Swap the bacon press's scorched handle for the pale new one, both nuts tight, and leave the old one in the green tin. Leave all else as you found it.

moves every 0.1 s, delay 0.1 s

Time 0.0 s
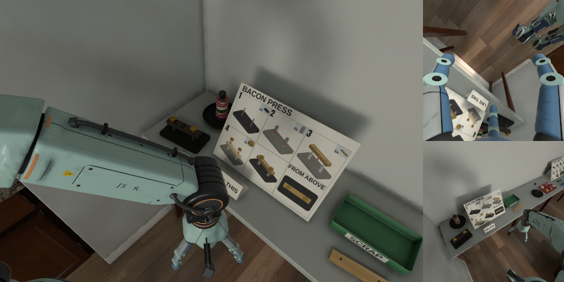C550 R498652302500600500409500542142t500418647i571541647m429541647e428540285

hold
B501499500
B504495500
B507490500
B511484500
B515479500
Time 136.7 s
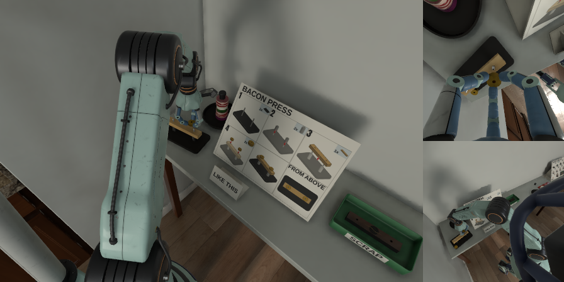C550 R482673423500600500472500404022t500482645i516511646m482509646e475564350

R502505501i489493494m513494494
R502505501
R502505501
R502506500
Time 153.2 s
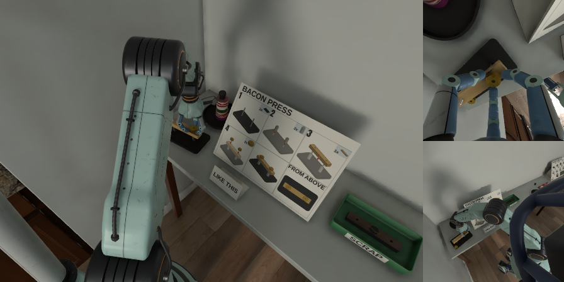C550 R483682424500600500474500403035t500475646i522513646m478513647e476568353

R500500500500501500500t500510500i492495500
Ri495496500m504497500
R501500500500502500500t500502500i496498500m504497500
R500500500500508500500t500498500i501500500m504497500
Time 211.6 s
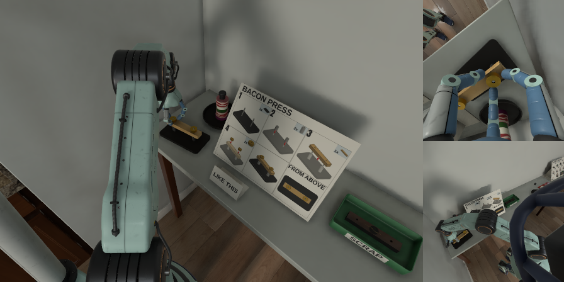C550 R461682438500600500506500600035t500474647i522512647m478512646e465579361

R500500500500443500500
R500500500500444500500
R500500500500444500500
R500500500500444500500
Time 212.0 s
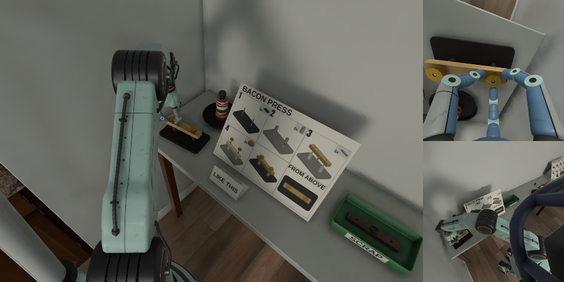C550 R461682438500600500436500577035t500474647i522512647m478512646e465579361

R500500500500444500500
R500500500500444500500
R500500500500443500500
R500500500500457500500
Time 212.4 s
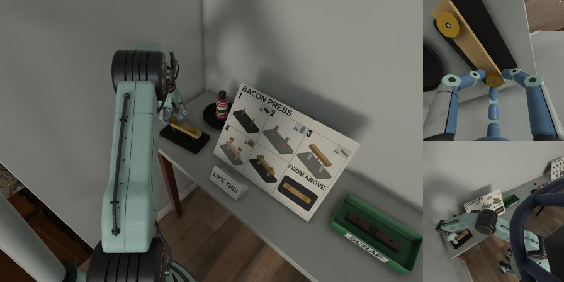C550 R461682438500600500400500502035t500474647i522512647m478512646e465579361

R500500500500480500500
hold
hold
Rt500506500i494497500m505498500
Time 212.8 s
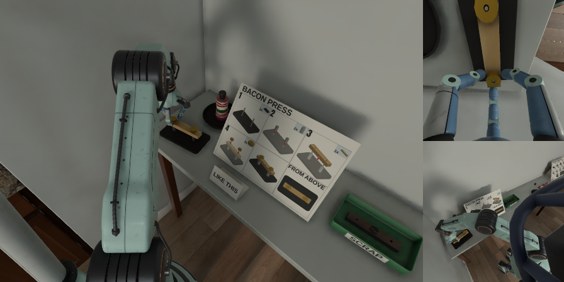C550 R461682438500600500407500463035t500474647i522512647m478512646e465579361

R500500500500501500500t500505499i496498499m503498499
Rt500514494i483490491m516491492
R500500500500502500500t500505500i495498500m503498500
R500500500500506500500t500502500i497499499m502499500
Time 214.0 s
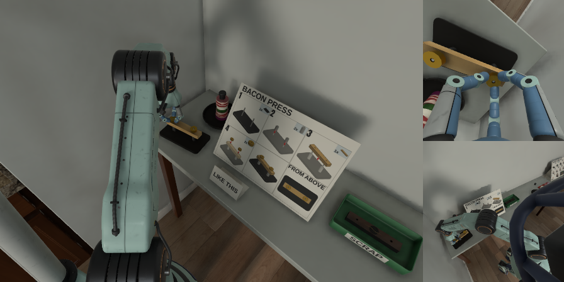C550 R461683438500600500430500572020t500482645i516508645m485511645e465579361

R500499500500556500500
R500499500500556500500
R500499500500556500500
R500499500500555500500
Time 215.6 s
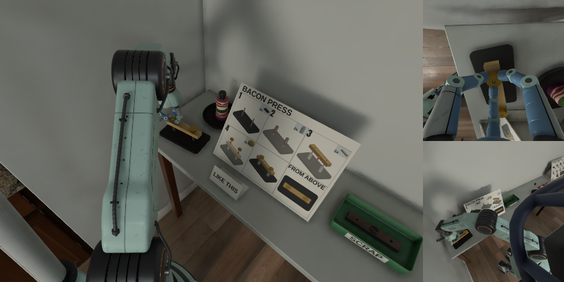C550 R461683438500600500597500524020t500483645i517507645m484509645e465579361

R500499500500505500500
R500499500500506500500
R500499500500506500500
R500499500500505500500
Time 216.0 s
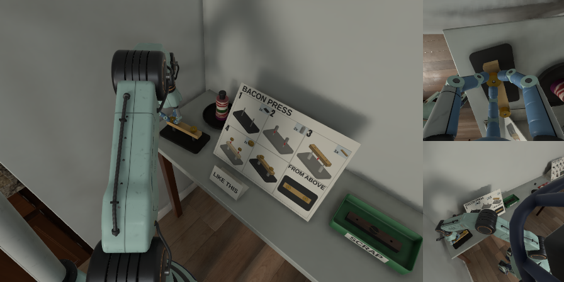C550 R461683438500600500599500516020t500483645i517507645m484509645e465579361

R500499500500505500500
R500499500500506500500
R500499500500506500500i461487470
R500499500500506500500
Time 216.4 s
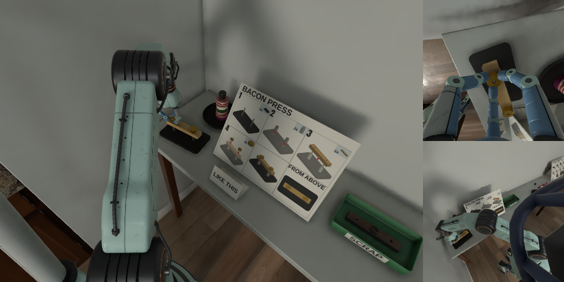C550 R461683438500600500599500510020t500483645i517507645m484509645e465579361

R500499500500506500500
R500499500500505500500
R500499500500505500500
R500499500500506500500
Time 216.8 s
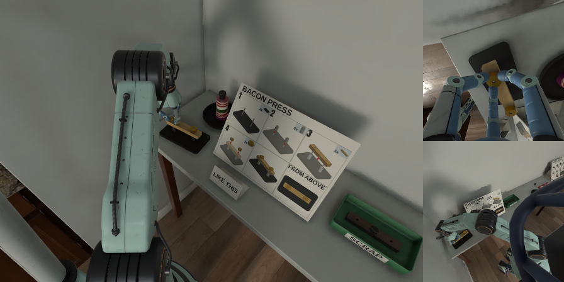C550 R461683438500600500600500502020t500483645i517507645m484509645e465579361

R500499500500506500500
R500499500500506500500
R500500500500500500500i461488471
hold
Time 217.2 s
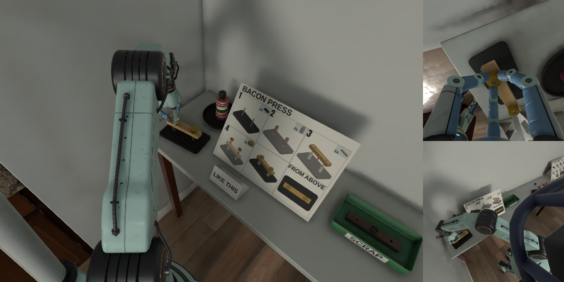C550 R461683438500600500600500498020t500483645i517508645m484509645e465579361

hold
hold
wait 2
R500500500500503500500
R500500500500506500500
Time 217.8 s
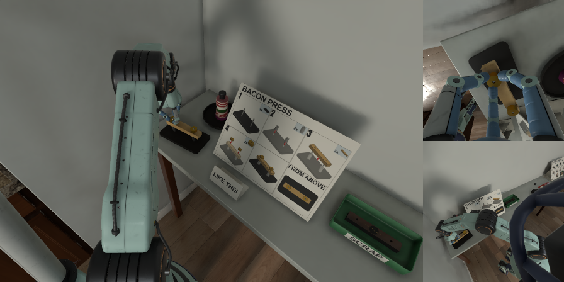C550 R461683438500600500600500499020t500483645i516508645m484509645e465579361

R500500500500507500500
R500500500500507500500t500526483i460488470m533478471
R500500500500507500500
R500500500500506500500
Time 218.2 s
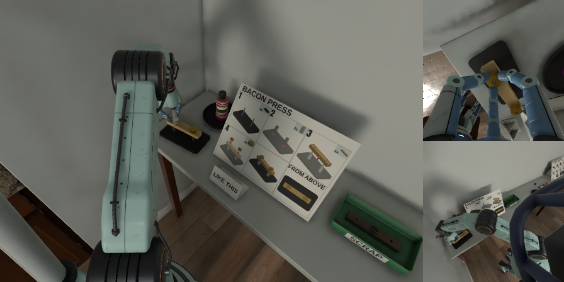C550 R461683438500600500599500489020t500483644i517508645m484509645e465579361

R500500500500505500500
R500500500500499500500
hold
hold
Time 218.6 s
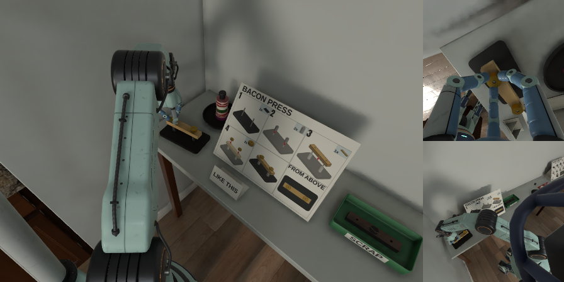C550 R461683438500600500599500489020t500483644i517508645m484509645e465579361

hold
Rt501525484i460489470m533477470
R500500500500500500500t500520489i467488478m527482480
R500500500500493500500t500507497i488497495m510493495
R500500500500486500500t500499500i501500500m499500500
R500500500500486500500t500497500i502501500m498502500
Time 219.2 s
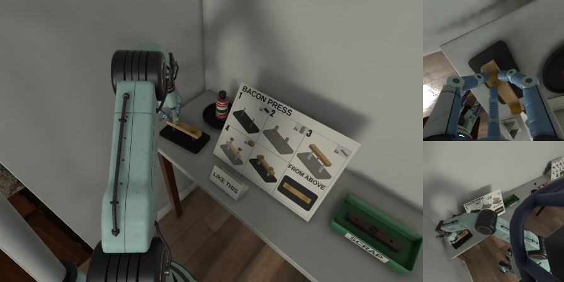C550 R461683438500600500600500496021t500482645i517509646m483509645e465579361

R500499500500490500500t500496500i504502500m497503500
R500493500500495500500t500481500i516509500m485510500
R500484500t500476501i521513500m478514500
R500473499t500481501i516510501m483510501
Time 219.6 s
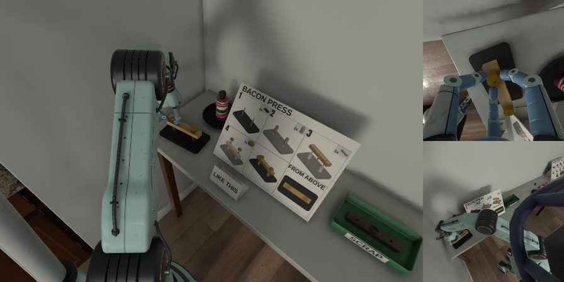C550 R461681438500600500600499509033t500476645i522512646m479513645e465578361

R500465496t500492501m492504501
R500461487i502502501
R501462479
R501468477499500501500
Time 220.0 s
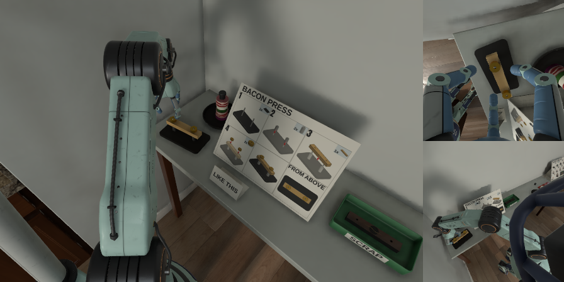C550 R461665434500600501600499509070t500457646i538522647m463521646e466566352

R500477479i499500500
R500485485
R500491491
R500496496
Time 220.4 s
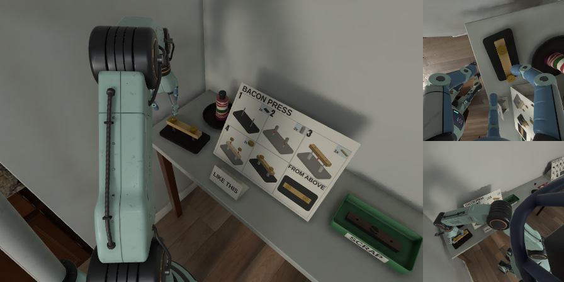C550 R461656426500600501600500509070t500458647i537522647m463521646e466559346

hold
hold
hold
hold
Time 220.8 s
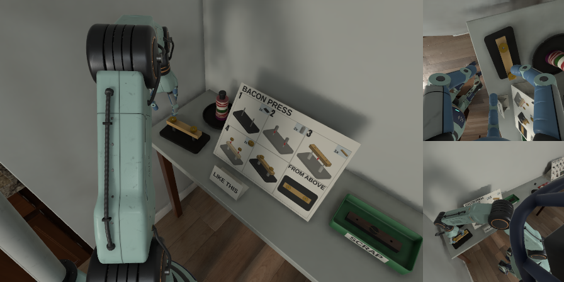C550 R461655425500600500600500509070t500458647i537522647m463521646e466559345

hold
hold
hold
hold
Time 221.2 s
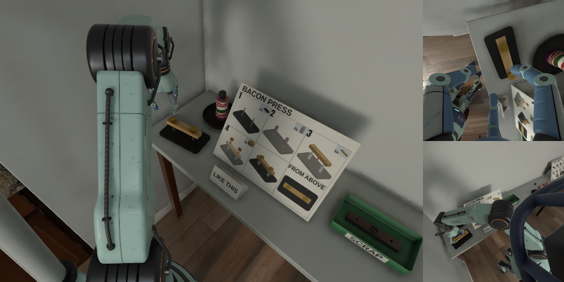C550 R461655425500600500600500509070t500458647i537522647m463521646e466559345

hold
hold
hold
hold
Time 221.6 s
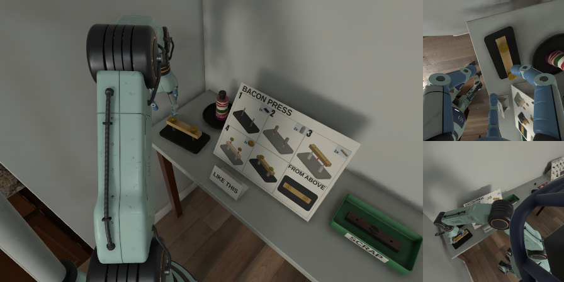C550 R461655425500600500600500509070t500458647i537522647m463521646e466559345

done
